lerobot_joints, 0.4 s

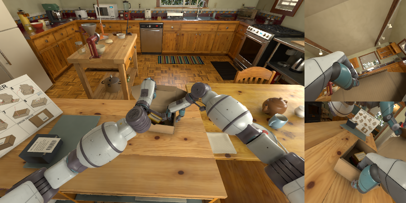R joints 64 28 -50 83 82 -77 -55, 709 -45 28, -1 0 -100, -4 100 0, 3, tips 21 47 152, 29 71 154, 5 70 151. L joints 41 32 -42 121 -37 -56 79, 740 89 237, 85 -12 -51, -53 -17 -83, 3, tips 20 -46 154, 26 -66 155, 7 -71 155. Torso joints 525. Base. Head 9 41. Camera 163 12 647, 74 11 -66, 15 -99 0
{"right_j1.pos": 64.4, "right_j2.pos": 28.0, "right_j3.pos": -50.5, "right_j4.pos": 82.7, "right_j5.pos": 81.9, "right_j6.pos": -77.2, "right_j7.pos": -54.7, "right_grip.pos": 3, "right_thumb_x.pos": 21.1, "right_thumb_y.pos": 46.8, "right_thumb_z.pos": 152.3, "right_index_x.pos": 29.2, "right_index_y.pos": 71.0, "right_index_z.pos": 153.5, "right_middle_x.pos": 5.0, "right_middle_y.pos": 69.9, "right_middle_z.pos": 151.2, "left_j1.pos": 40.6, "left_j2.pos": 32.4, "left_j3.pos": -42.1, "left_j4.pos": 121.1, "left_j5.pos": -37.4, "left_j6.pos": -56.3, "left_j7.pos": 78.6, "left_grip.pos": 2, "left_thumb_x.pos": 19.6, "left_thumb_y.pos": -45.5, "left_thumb_z.pos": 154.3, "left_index_x.pos": 25.7, "left_index_y.pos": -65.6, "left_index_z.pos": 154.8, "left_middle_x.pos": 6.8, "left_middle_y.pos": -71.4, "left_middle_z.pos": 155.2, "t1.pos": 524.5, "forward.pos": 0.0, "left.pos": 0.0, "turn_left.pos": 0.0, "pan.pos": 8.7, "tilt.pos": 41.2}

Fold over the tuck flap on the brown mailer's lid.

{"right_j1.pos": 64.5, "right_j2.pos": 28.0, "right_j3.pos": -50.4, "right_j4.pos": 82.6, "right_j5.pos": 82.0, "right_j6.pos": -77.3, "right_j7.pos": -54.9, "right_grip.pos": 0, "right_thumb_x.pos": 20.4, "right_thumb_y.pos": 67.7, "right_thumb_z.pos": 144.3, "right_index_x.pos": 29.0, "right_index_y.pos": 55.2, "right_index_z.pos": 147.2, "right_middle_x.pos": 6.8, "right_middle_y.pos": 58.4, "right_middle_z.pos": 145.1, "left_j1.pos": 39.7, "left_j2.pos": 32.6, "left_j3.pos": -42.7, "left_j4.pos": 121.6, "left_j5.pos": -36.0, "left_j6.pos": -57.6, "left_j7.pos": 78.3, "left_grip.pos": 5, "left_thumb_x.pos": 20.1, "left_thumb_y.pos": -43.1, "left_thumb_z.pos": 153.4, "left_index_x.pos": 24.2, "left_index_y.pos": -68.5, "left_index_z.pos": 153.9, "left_middle_x.pos": 6.7, "left_middle_y.pos": -73.2, "left_middle_z.pos": 154.3, "t1.pos": 524.5, "forward.pos": 0.2, "left.pos": -0.1, "turn_left.pos": 0.0, "pan.pos": 8.7, "tilt.pos": 41.2}
